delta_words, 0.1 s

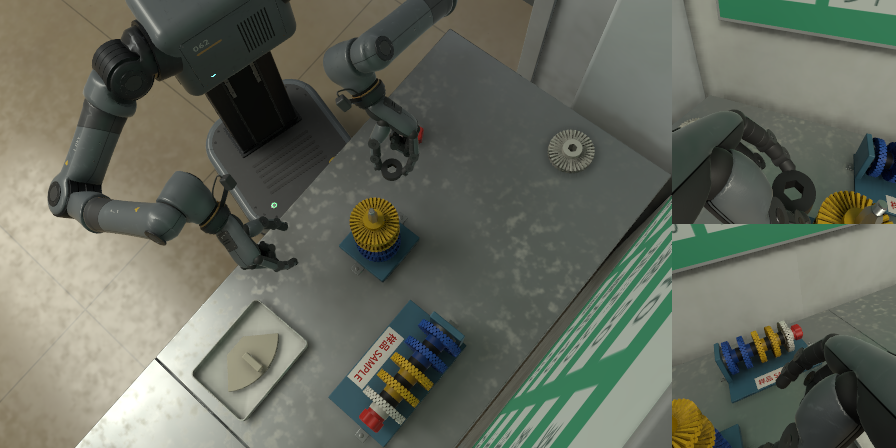R -259 1300 359, 68 71 19, 18 9 -98, 37, tips 17 9 124, 27 82 125, 6 44 74, -13 40 66. L -42 1279 509, -14 77 -62, -99 -9 12, 23, tips 17 -17 124, 26 -69 125, 6 -45 63, -14 -43 56. Base. Camera 1534, -12 95 29, 99 12 0

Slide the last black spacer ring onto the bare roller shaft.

R right 0 tipaway 0 open 1t500500500i500500500m500500500r500501499 L left 24 up 12 near 46 cw 2 close 15t502483497i499515496m500500500r500500501 B500500500
